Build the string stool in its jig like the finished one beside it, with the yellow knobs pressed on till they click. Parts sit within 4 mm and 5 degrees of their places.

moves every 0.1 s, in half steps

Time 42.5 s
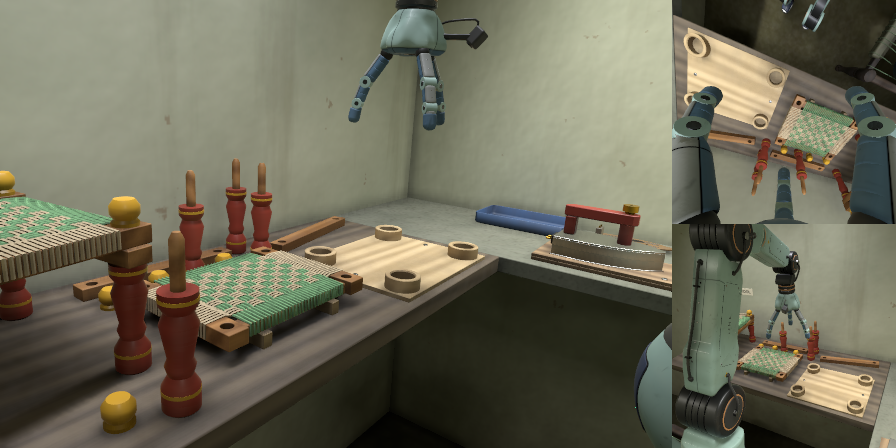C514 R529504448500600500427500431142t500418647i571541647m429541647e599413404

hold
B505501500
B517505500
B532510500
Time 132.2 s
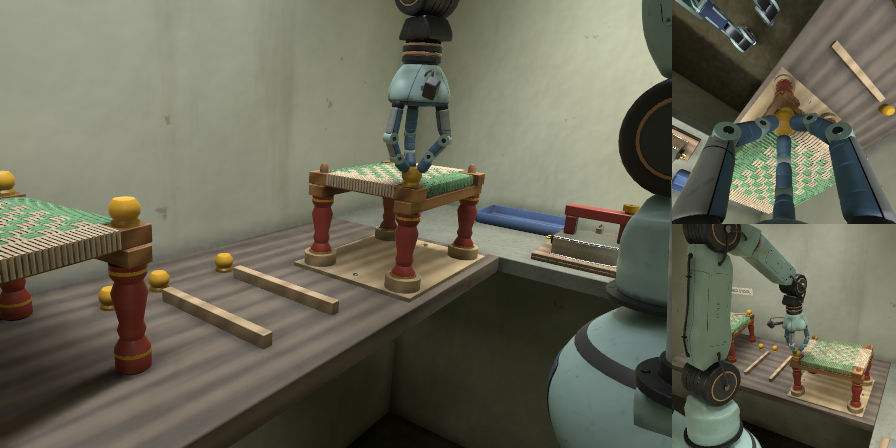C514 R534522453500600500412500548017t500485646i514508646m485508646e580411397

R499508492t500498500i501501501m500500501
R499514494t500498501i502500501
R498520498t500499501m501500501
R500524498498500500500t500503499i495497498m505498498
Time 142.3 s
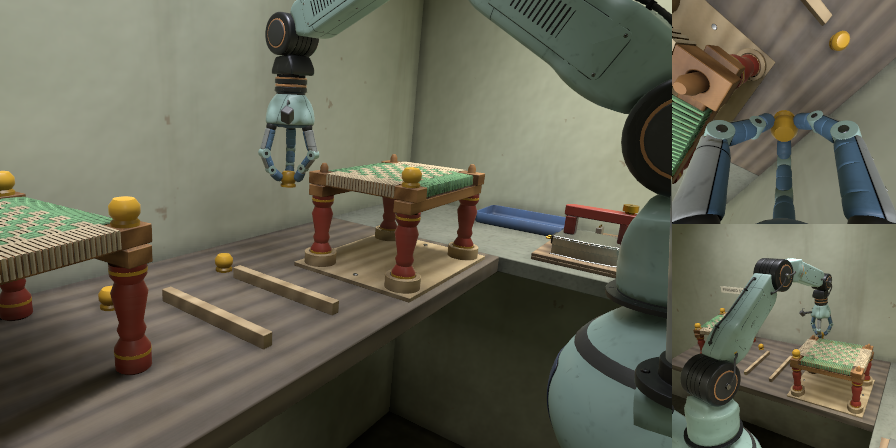C514 R483535497499600500412500548026t500479646i518510645m481511646e541448436

R576464564
R576464560
R581464557
R583464555
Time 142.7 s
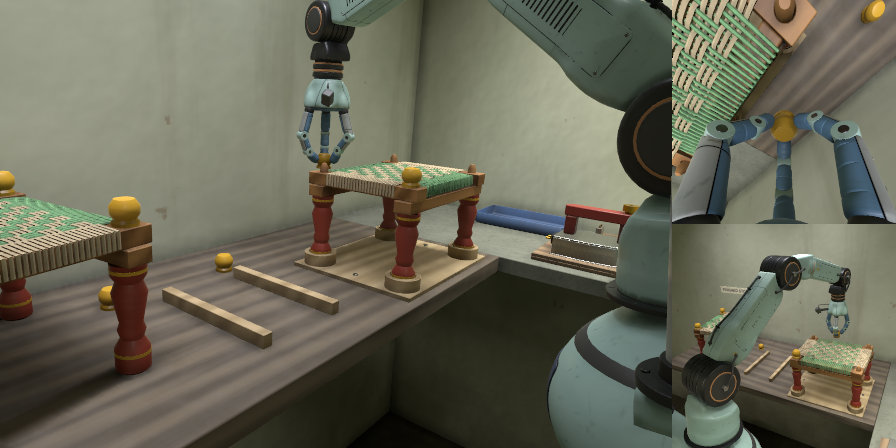C514 R500527510499600500412500548026t500479646i518510645m481511646e549445441

R585464551
R588466547
R588466541
R588466539
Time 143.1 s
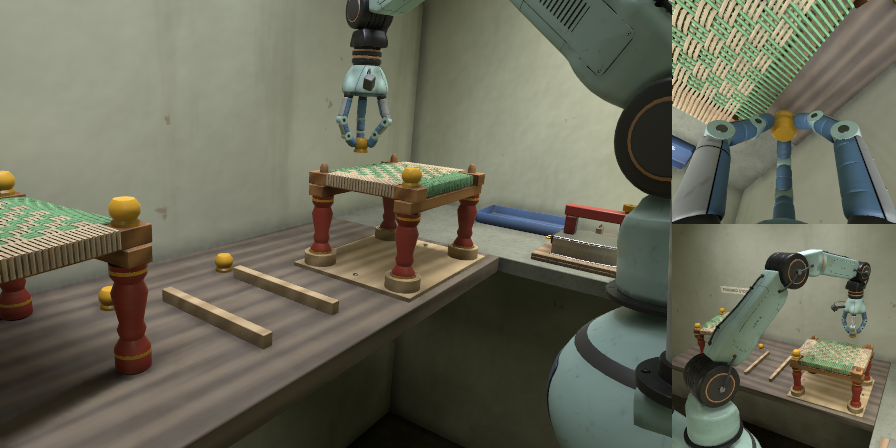C514 R516521519499600500412499548026t500479646i518510645m481511646e558442444

R583468533
R574474526
R558480520
R539486514
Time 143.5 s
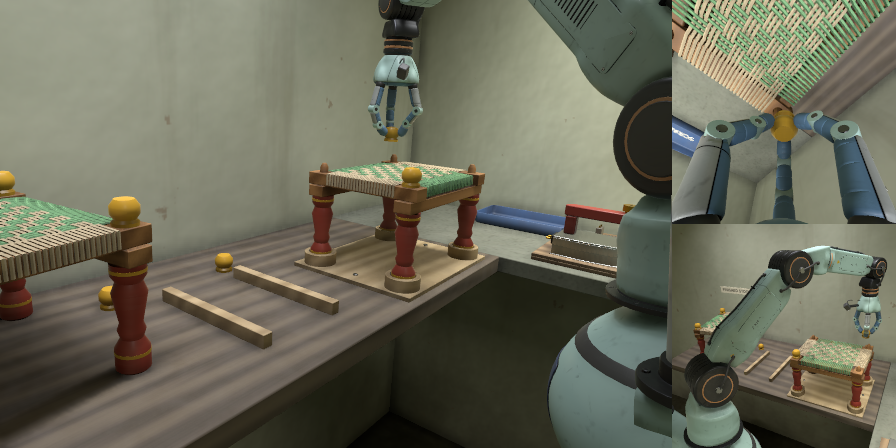C514 R533514526499600500412500548026t500479646i518510645m481511646e565440446

R523490508
R516494504
R508496503500500498500
R504498502
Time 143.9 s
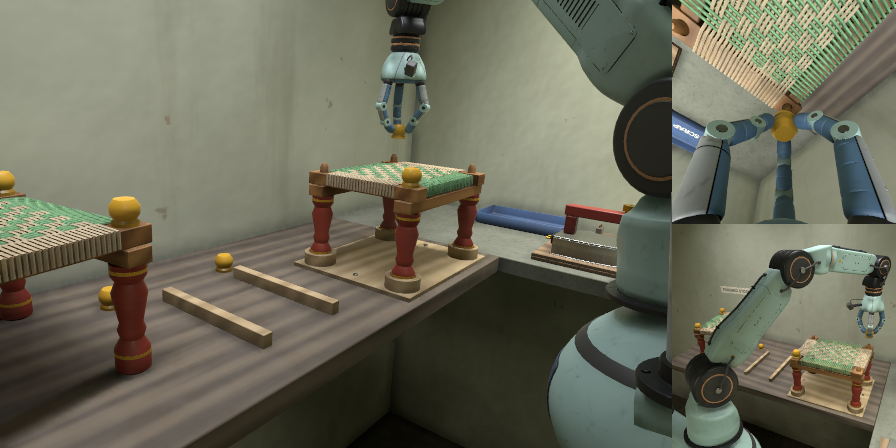C514 R536513527500600500412500548026t500479646i518510645m481511646e566440446

hold
hold
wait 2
R498510502502500500500i492495497m510495496
R496522504
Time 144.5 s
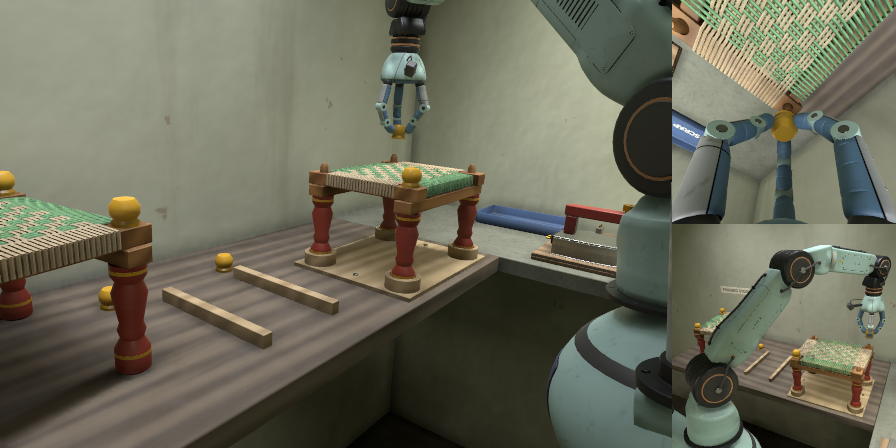C514 R536514527500600500412500548027t500479646i519510646m482511646e566440446

R494532503504500498500
R491538505504500498500
R496536504
R500532502
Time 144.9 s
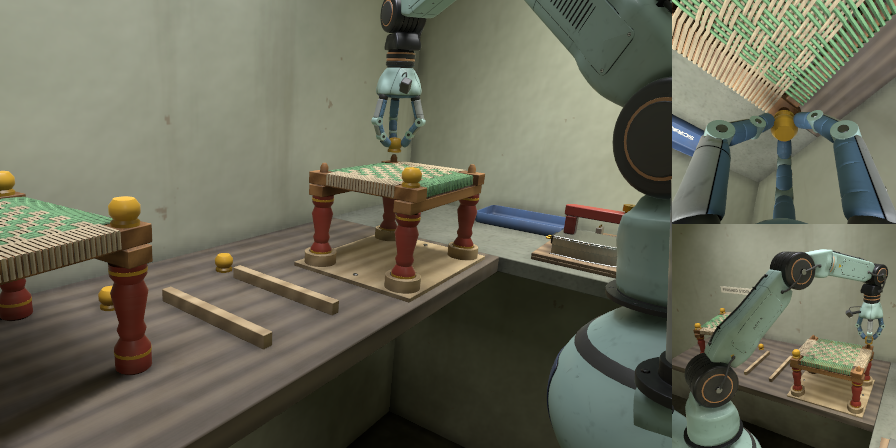C514 R535520528501600503412500548027t500479646i519510646m482511646e565441447

R500524500
R500514500502500500500
R500508500i490496496m509494495
R500504500
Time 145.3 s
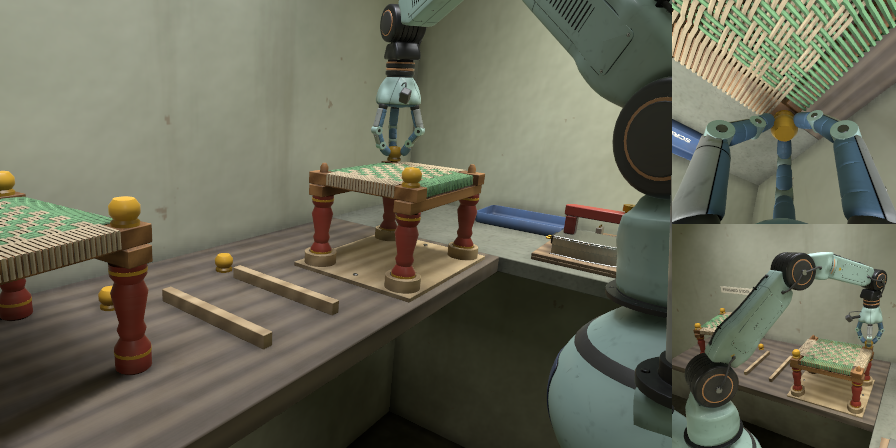C514 R535525528501600503412499548027t500479646i519510646m482511646e565441447

hold
hold
hold
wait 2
R500500498
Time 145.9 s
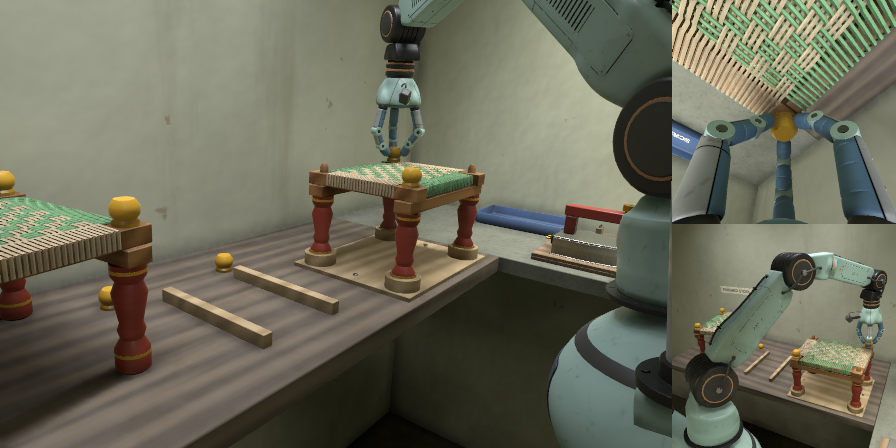C514 R535525528501600503412499548026t500479646i518511646m482510645e565442447

hold
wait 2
Rt500503499i496498498m505498498
Rt500501500i499500500m501500500
R500498500t500498500i502501500m498501500
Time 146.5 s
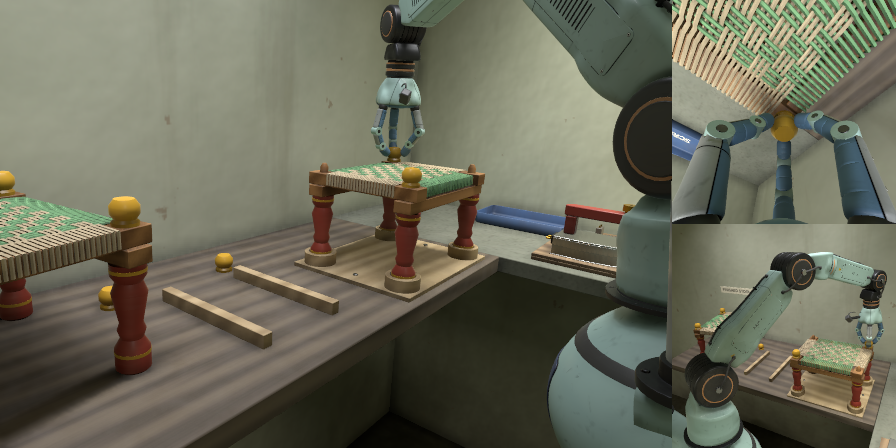C514 R535525528501600503412499548028t500478646i519511646m480511646e565441447

Rt500497500i502501500m498501500
hold
hold
R500496500498500500500t500499500i502501500
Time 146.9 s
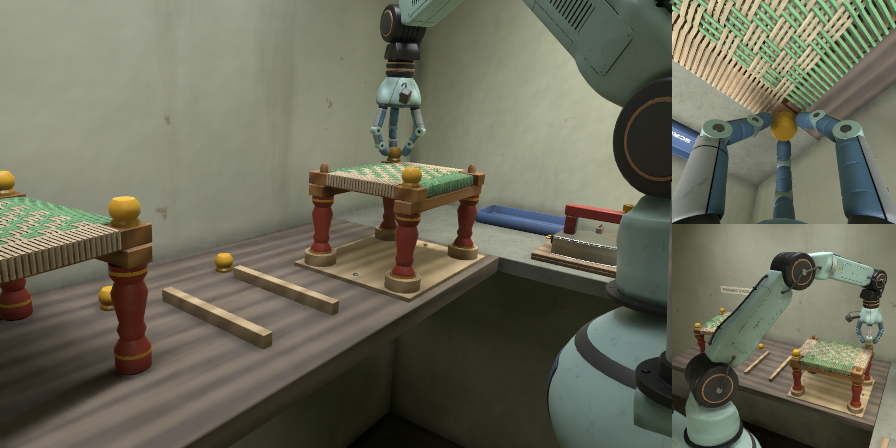C514 R535525528501600503412499548032t500476646i520512646m479512646e565441447

R502488500494500501500t500498500m499501500
R502484500t500504501i497498501m503499501
R500482502498500502500t500504501
R500486500
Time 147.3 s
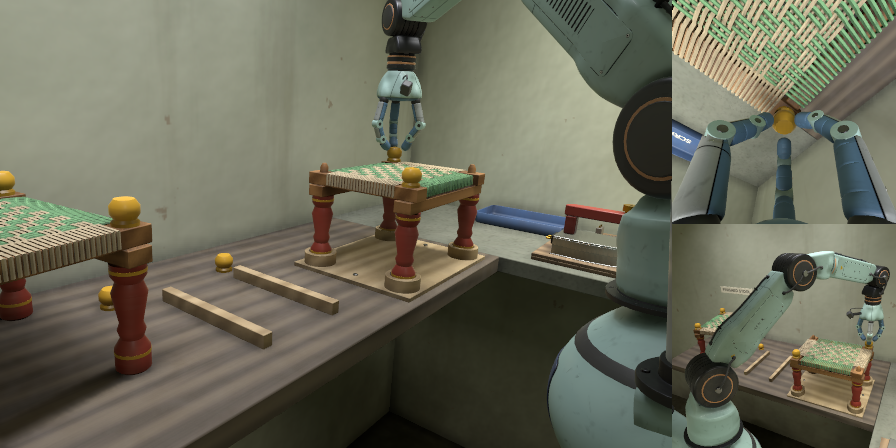C514 R535522528500600500412500548029t500478647i520511647m480512647e565442448

Rt500505500i495497500m504497500
R500504500t500504498i495497498m504497498
R500508502t500515493i482490490m517490491
R500510504t500505498i493496497m506496497
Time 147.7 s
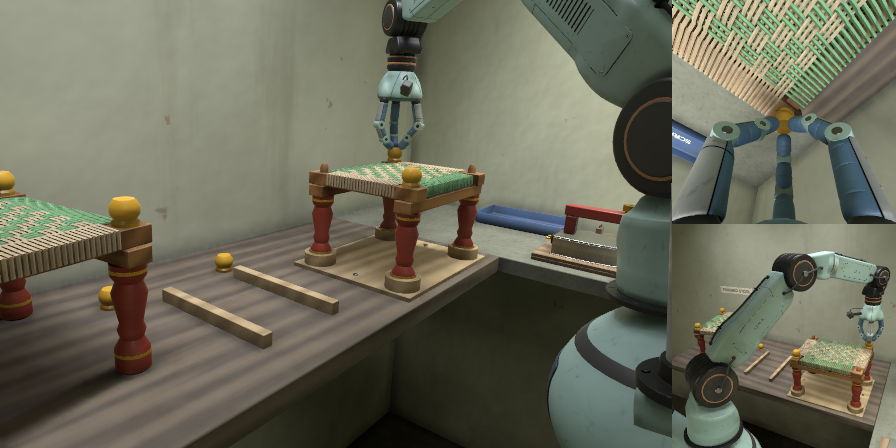C514 R535522528500600500412500548014t500485645i512507645m487508644e565442448

R501506506t500507497i490494495m510495495
R503512506t500500501i497499499m503499499
R504520504t500499501i498499499m502500500
R502528502
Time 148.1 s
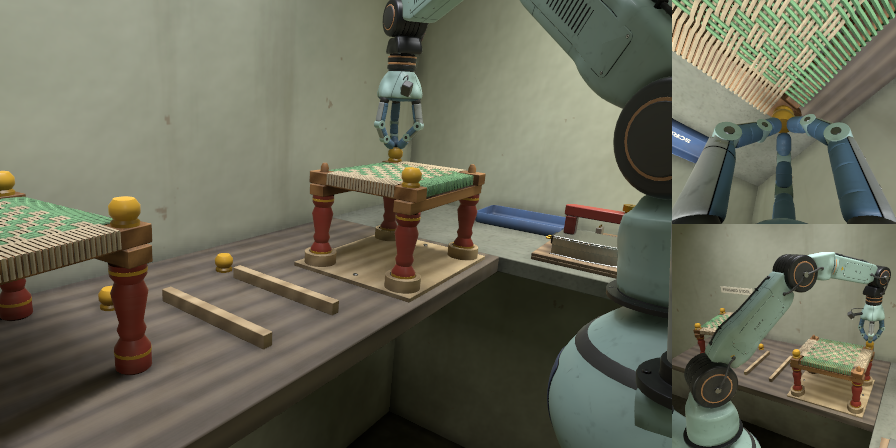C514 R535522529499600501412499548009t500488643i511506644m489507644e565443449

R502532502
R502536502
hold
R500528502t500497502i499499501m501499500
R500514500t500492503i504502502m496501501
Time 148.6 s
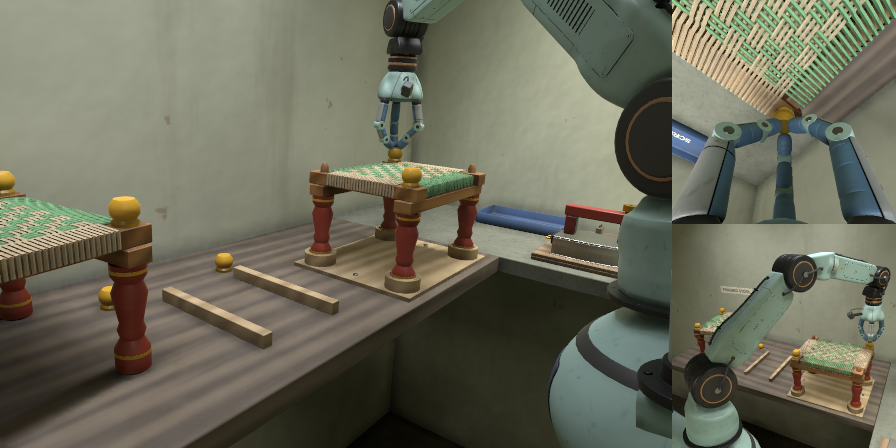C514 R535522529499600501412499548010t500489643i511507643m488508644e565443449

R500510500t500487504i509505503m491504502
R498512498t500485504i511506503m490506503
R498518498t500484505i509505502m492505502
R500520498t500493502
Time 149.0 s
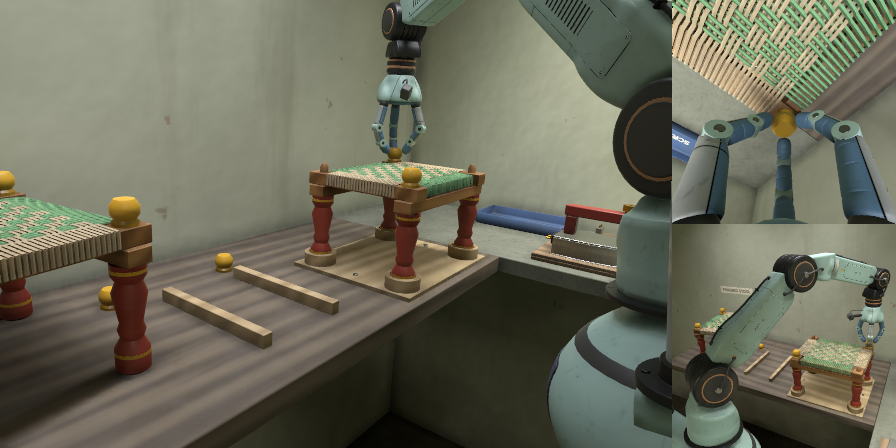C514 R535524529500600500412500548034t500475647i521512647m479512647e565443449

R500516498t500498500i502501500m498501500
Rt500501500
hold
Rt500506500i495497500m505497500
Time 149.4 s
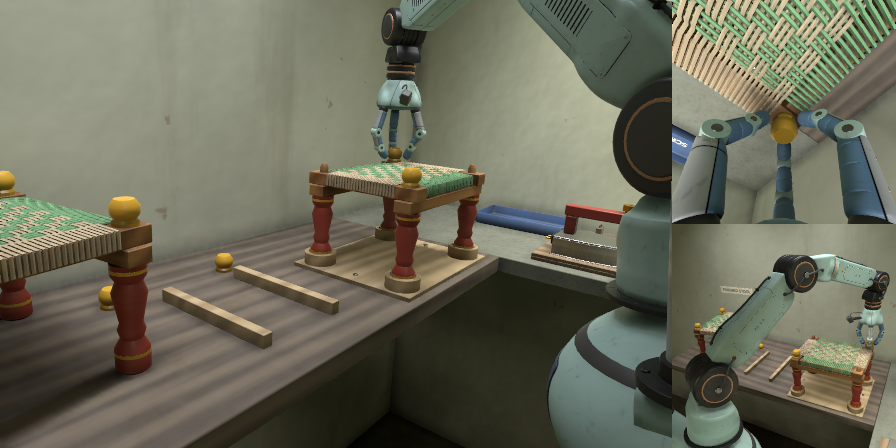C514 R535526528500600500412500548037t500473647i523513647m477513647e565443449

Rt500509497i489494496m511494496
Rt500505500i496498500m504498500
Rt500509496i490494495m511493495
R500500500t500513494i485491492m516491491
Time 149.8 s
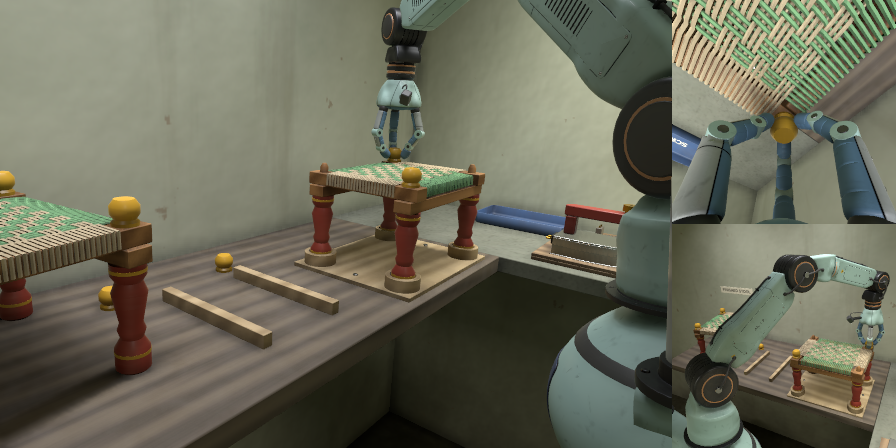C514 R535526528500600500412500548027t500479646i518511646m481511646e565443449

Rt500511495i486492493m515491492
Rt500509496i488493494m513493494
Rm513492494
Ri487493493m513492493
R500494500t500510495m514492493
R500490500t500511495i486492493
R500490500t500512495m515491492
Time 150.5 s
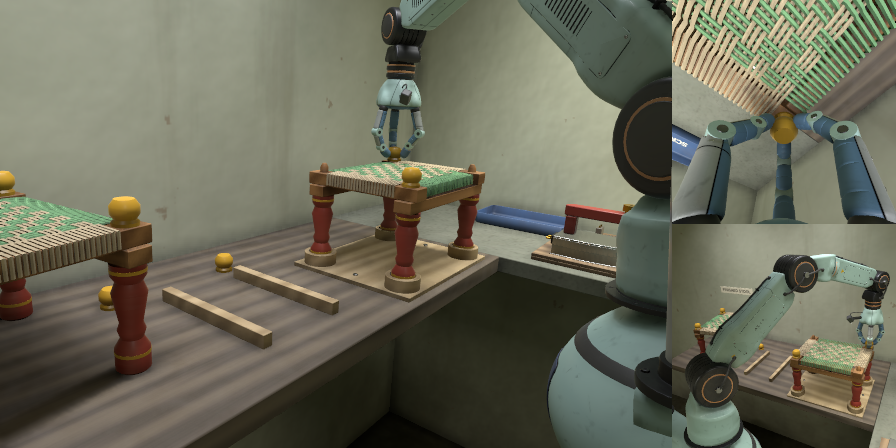C514 R535526528500600500412500548026t500480646i518510646m481511646e565443449

Rt500513494i484491491m517490491
Ri483491491m518490490
Rt500515493i481490489m519489489
Rt500512495i485492492m515491492
R500500498t500504499i495497498m505497498
R500504498t500499500i501501500m499501500
